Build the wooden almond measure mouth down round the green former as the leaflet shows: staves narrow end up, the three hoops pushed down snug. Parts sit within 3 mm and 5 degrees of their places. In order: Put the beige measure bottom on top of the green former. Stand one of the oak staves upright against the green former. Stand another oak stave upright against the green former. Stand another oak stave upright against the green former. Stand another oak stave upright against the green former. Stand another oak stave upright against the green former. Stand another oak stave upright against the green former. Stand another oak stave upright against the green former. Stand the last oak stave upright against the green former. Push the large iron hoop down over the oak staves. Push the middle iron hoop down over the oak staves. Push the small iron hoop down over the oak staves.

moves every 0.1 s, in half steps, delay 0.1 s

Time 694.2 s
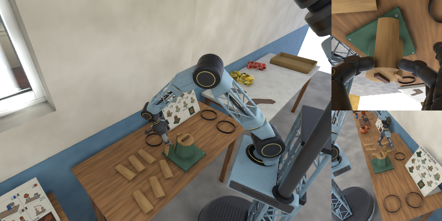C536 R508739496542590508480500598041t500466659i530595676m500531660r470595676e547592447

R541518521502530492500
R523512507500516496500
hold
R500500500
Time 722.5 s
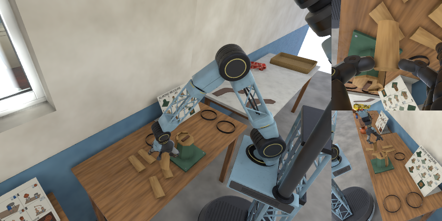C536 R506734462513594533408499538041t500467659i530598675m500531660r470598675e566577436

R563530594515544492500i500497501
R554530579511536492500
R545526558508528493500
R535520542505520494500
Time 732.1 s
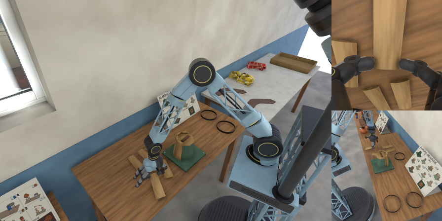C536 R486766442500600500408500461041t500467658i530616664m500532661r470612667e544599462

R512458468r500504497
R515462465i500500499m500497498
R514470467i500501499r500502498e524476492
R513476470i500502499m500497499
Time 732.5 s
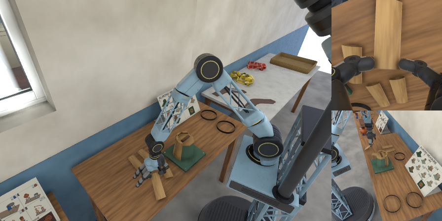C536 R489757435500600500408500460041t500467658i530617663m500532661r470617663e549592459

R509484478i500502499
R509490482
R505496489i500501499r500501500
Ri500500499
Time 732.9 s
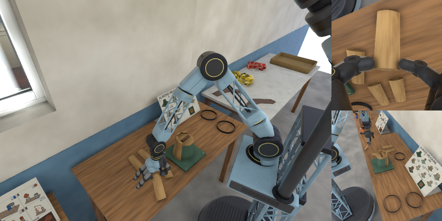C536 R491753430500600500408500461041t500467658i530619662m500532661r470618662e552589457

hold
Rr500501499
hold
hold
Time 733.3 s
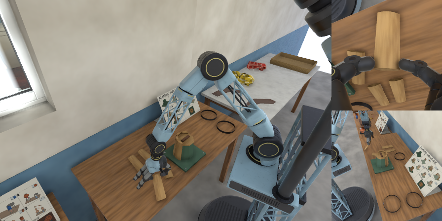C536 R491752430500600500408500461041t500467658i530619661m500532661r470620661e552589457

hold
R498500499
hold
hold
R501502498
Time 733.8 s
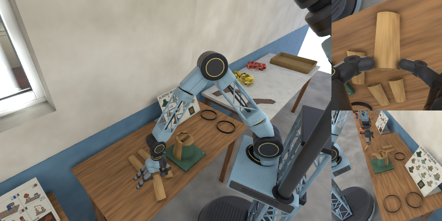C536 R491752430500600500408500460041t500467658i530619661m500532661r470618663e552589457

hold
hold
R500498500m500496498
R501494503t500503499i500498502m500494498r500501499
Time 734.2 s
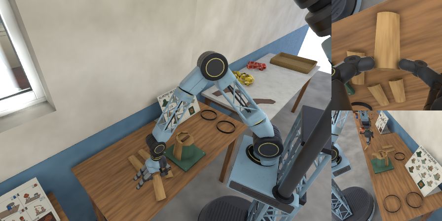C536 R491752429500600500408500460041t500467658i530619661m500532661r470618663e552589457

R507482508500488500500i500496503m500493498r500498501
R517472515498474499500i500495504r500497502
R539462533498462499500t500504499i500493505r500498502
R561458553498456499500i500493505m500492497r500499501
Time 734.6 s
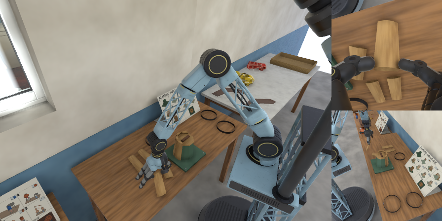C536 R493748431500600500413500450041t500467658i530615664m500531661r470612668e555587459

R577460565496458498500t500505498i500492505m500491496r500499501e582450532
R582462568497462496500t500506498i500492505m500490496r500497502e584450520
R581466565497464496500t500507497i500492505m500489495r500497502
R582468564497466496500i500492504m500488495r500498501
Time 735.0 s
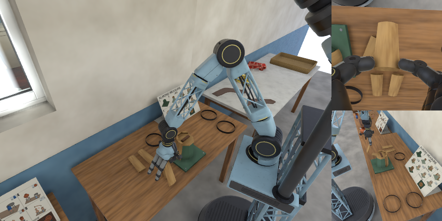C536 R508739444501600499431500427041t500467659i530606670m500531661r470610669e570578466

R582470568499470497500i500492504r500497502
R581472565499472497500i500493504r500497502
R579472562500472496500r500496502
R576476563500472496500
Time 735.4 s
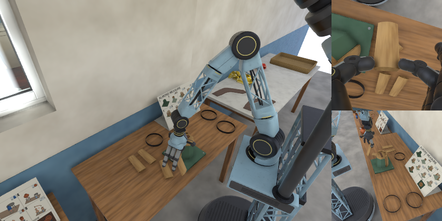C536 R524733457502600498449500414041t500467659i530597675m500531661r470607671e587571471

R570478562501472498500
R569480559500472500500r500496502
R566480560500474500500
R563484561500474500500r500495502
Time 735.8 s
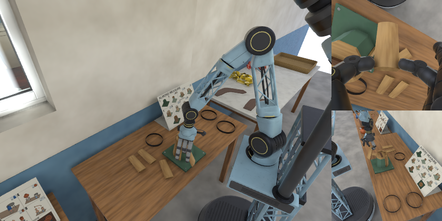C536 R538728469502600499467500406041t500467659i530595676m500531661r470602673e602566471

R559486561502472501500
R555490561502470501500r500496502
R551496564501468503500r500496502
R546500565502468505500
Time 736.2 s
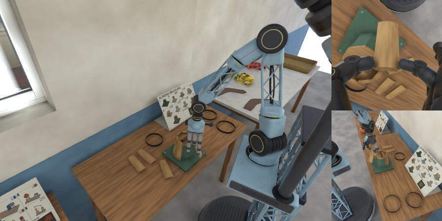C536 R550725482501600500487500401041t500467659i530595676m500531661r470597675e614563469

R540504567501466507500
R535512569500464509500
R529518572498462513500
R521524571499460515500
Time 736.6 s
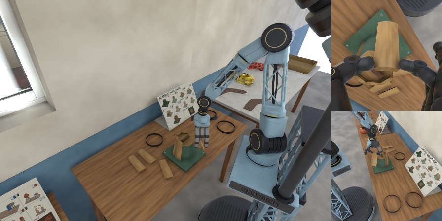C536 R557726496495600499511499401041t500467659i530595676m500531661r470595676e621562472

R510530565498460517500
R499536560496462518500
R495538555493464519500
R493534546492466521500
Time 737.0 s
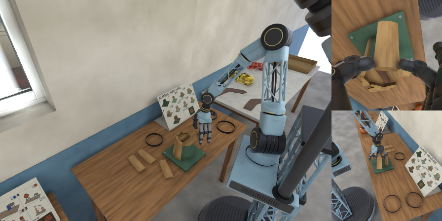C536 R558732509485599493538499408041t500467659i530595677m500531661r470595676e631568489

R488530532490468520500
R486530529490472520500
R486528524488474519500
R487524516487472518500
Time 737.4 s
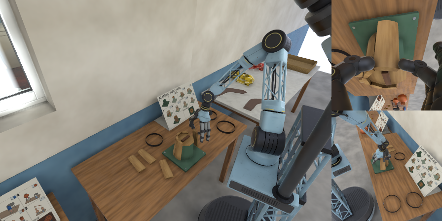C536 R556738515474595481558499418041t500467659i530595677m500531661r470595676e644582511

R487520509487474518500e580594582
R487516503487478516500e580598573
R494510499489484513500e567582554
Re539544524
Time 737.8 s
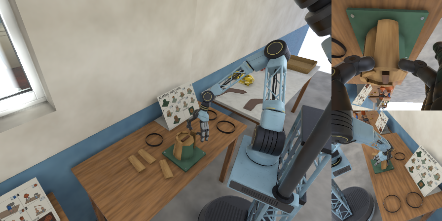C536 R553741516469589468571499430041t500467659i530595677m500531661r470595676e659600528

hold
hold
hold
R496502496499500502500e507506504
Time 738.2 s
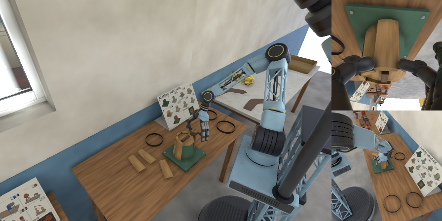C536 R553741516468588466572500431041t500467659i530595677m500531661r470595676e664606532

R489504490500500504500e512514508
R487506489500500504500e514522512
R489508490498500504500m500489496e513524511
R493508492m500490496e512522513
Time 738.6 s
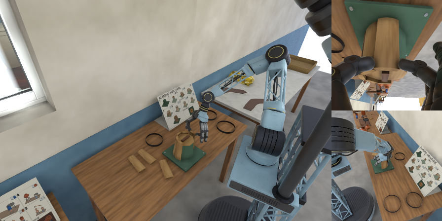C536 R551742515466587465572501431041t500467659i530595677m500531661r470595676e665609533

R496510496t500505498m500492497e508518511
Rt500502499m500497499e506510505
R500506500t500499500m500501500
hold
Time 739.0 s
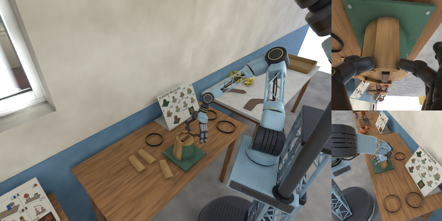C536 R550742514465587465572501431041t500467658i530595677m500531661r470595676e667613536

Rt500498500m500501500
Rt500497500i500508496m500503500r500508496
Rt500494504i500517491m500506504r500517491
Rt500495504i500518489m500506505r500520488
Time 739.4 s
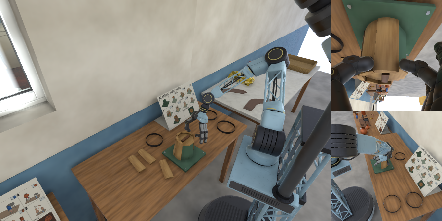C536 R550743514465587465572501431045t500465659i530599675m500533661r470599675e667613536

Ri500515490r500519487
Rt500499501i500512491r500513490
Ri500511492r500509493
Ri500507494
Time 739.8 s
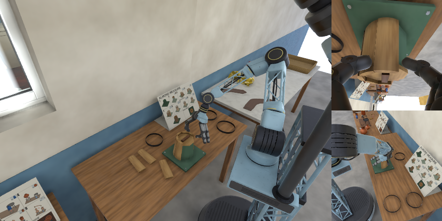C536 R550743514465587465572501431055t500460663i530619662m500539666r470621660e667613536

Rt500499500r500502498
Ri500502498r500501499
Ri500503497r500502498
Rr500503497
R504498504t500501500i500502498m500498500r500502498e516504499
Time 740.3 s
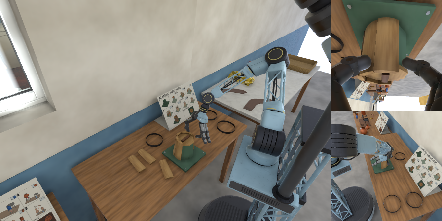C536 R550743514465587465572501431056t500460663i530622659m500539666r470622659e667613536

R512490513t500504499i500501499m500495499r500501499e538518499
R512480517501508498500t500501500i500503497m500499500r500503497e534498486
R503472513505522494500t500502499i500502498m500497499r500502498e499450462
R473466500510532489500t500504499i500499501m500494498r500498501e454412450
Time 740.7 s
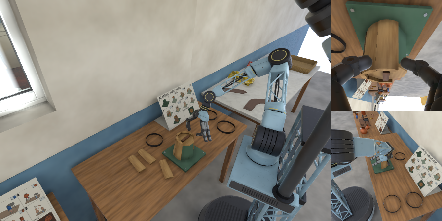C536 R552740517465587466570501428051t500461663i530621660m500536665r470621660e671614535

R444464487511540487500t500505499i500494505m500492498r500494505e419406453
R423466484509542487500t500504499i500492506m500494498r500493506e399416456
R414474479506540487500t500497499i500505495m500506499r500510491e392434466
R410486475505536489500i500507494r500510491e390454474
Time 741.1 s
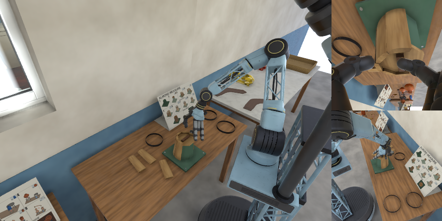C536 R541733515466592482548500412039t500466661i530614666m500529663r470614666e657598527

R411494473504536491500i500510492r500508493e390468483
R412504474504534491500r500503497e394484489
R414510475504532491500t500499500e397498500
R414518475503530490500r500501499e400514508
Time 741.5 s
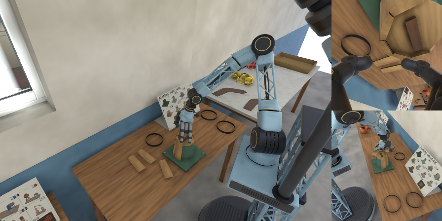C536 R523732509470595492525500403051t500462661i530624657m500537663r470624658e635591523

R410524475503532490500e399530519
R405532470502534492500e398554534
R404536472502534492500e394556528
R410538475500534491500e391544508
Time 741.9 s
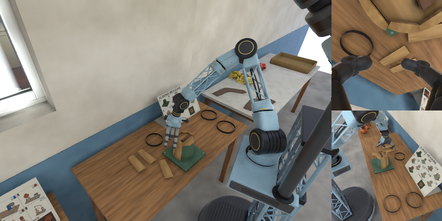C536 R505737504475597499503500400052t500462660i530624658m500537663r470624657e614598528

R416538476500532491500e389532489
R413540477499532493500e391530481
R407544476499532493500e386538477
R399548474499534493500e383550475
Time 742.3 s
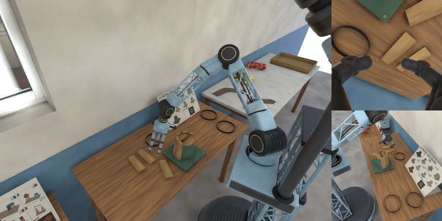C536 R488745499482598503480500402052t500462660i530624658m500537663r470624657e591607528

R390550469498538490500e378560470
R384552469498542490500e377570465
R382554468496544491500
R386554468496546491500
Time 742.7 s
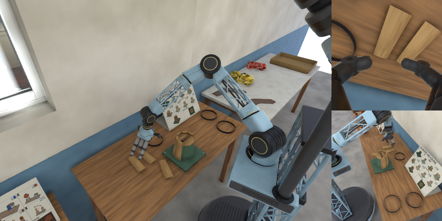C536 R466755493491599505455501411052t500462660i530624658m500537663r470624657e567620522

R400552472493546492500
R416550476493544492500
R445546486494538495500
R470536494495530497500
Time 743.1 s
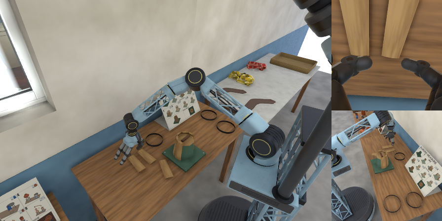C536 R447765487499600502429501429052t500462660i530624658m500537663r470624657e546636514

R489520499496516500500e492520503
Re501508507
R502504501
hold
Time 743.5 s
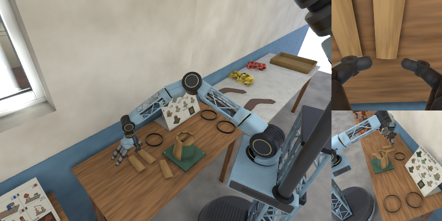C536 R444768487500600500422500437052t500462660i530624658m500537663r470624657e542642512

R502502501
R499518502
R496542503500498500500
R496556500
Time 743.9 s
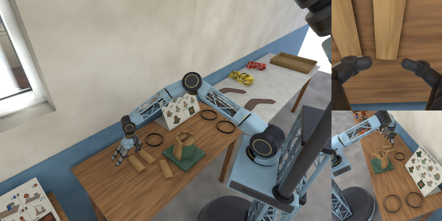C536 R444770487500600500423500437052t500462660i530624658m500537663r470624657e542643513

R497550501
R500534500
R502522501
R500516500
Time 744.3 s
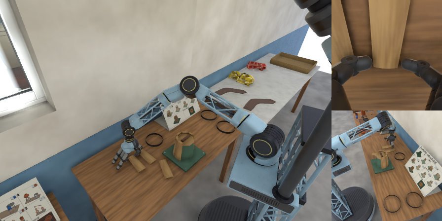C536 R444779487500600500423500436052t500462660i530624658m500537663r470624657e539648512

R500510500
hold
Rt500501499m500499499
Rt500504498m500495498
Rt500505498
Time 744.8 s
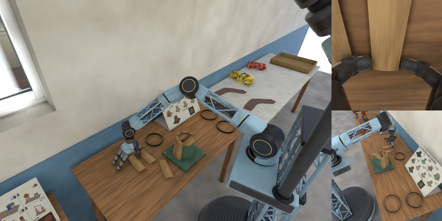C536 R444780487500600500423500436051t500462660i530624658m500536662r470624657e539649512

Rm500495498
Rt500499501i500501499m500499500
Rt500501501i500499501m500496499r500497503
Ri500495504m500495499r500493506
R502502501t500502500i500494505m500496499r500493506
R502500501t500504497i500495504m500495497r500492506e504498504
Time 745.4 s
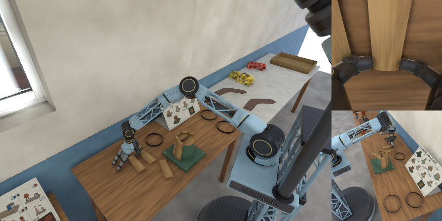C536 R444780487500600500423500436045t500464659i530622660m500533661r470622659e539649512

R502496501i500494504m500495498r500492506e504496504
R500494500i500495504r500492505e506496505
R500496500t500504499i500495504m500495499r500494504
Rt500504499i500495503m500495499r500495503
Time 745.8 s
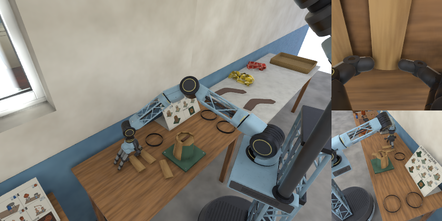C536 R444779487500600500423500436041t500466657i530614665m500530659r470612667e539649512

Rt500505499i500497502m500494498r500495503
Rt500505499i500497502m500492498r500493504
Ri500494504m500491497r500492505
R500500500m500493498r500492504
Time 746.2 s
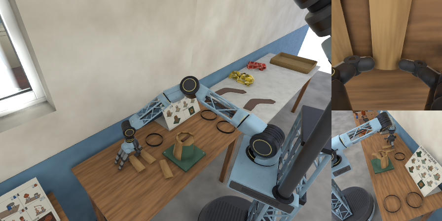C536 R444779487500600500423500436040t500467658i530610669m500531660r470606670e540649513

R501496498t500504499m500495499r500492504
R503488499t500503499i500498501m500496499r500496502
R504476497t500502499i500501499m500497499r500502499
R504464496i500503497r500507497
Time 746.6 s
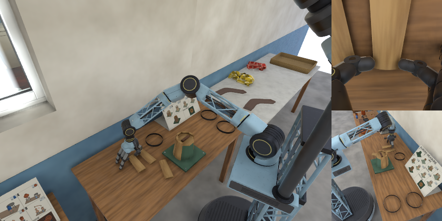C536 R444777487500600500423500436041t500467658i530604672m500531661r470600674e540648513

R507456490i500505497m500497499r500509495
R511454487i500506496r500509495
R513452482i500507496m500497499r500508495
R515452479t500501500i500506496r500506495e517460497
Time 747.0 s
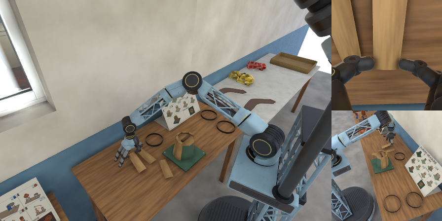C536 R446768485500600500423500436042t500466658i530610668m500531661r470611668e542641512

R520452474i500505496r500505496e519460498
R522456473i500503497m500497499r500504497
R524460474i500503497r500504498
R523468471i500503498m500498499
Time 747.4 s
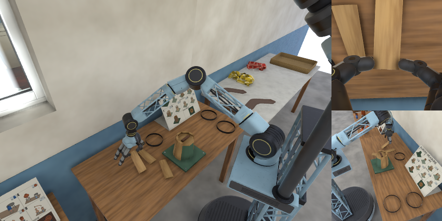C536 R450758480499600500423500436041t500466659i530616664m500531661r470617663e546633511

R520474474r500501499
R518482478i500501499r500502498
R513486484
R510492489r500501499
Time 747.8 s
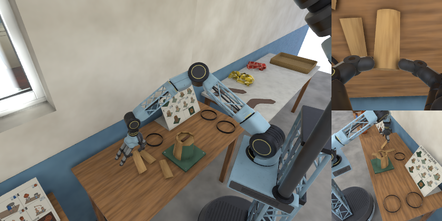C536 R454753475500600500423500436041t500466659i530618662m500531661r470619662e548627510

Ri500501499
hold
hold
R500498500t500502499m500497499
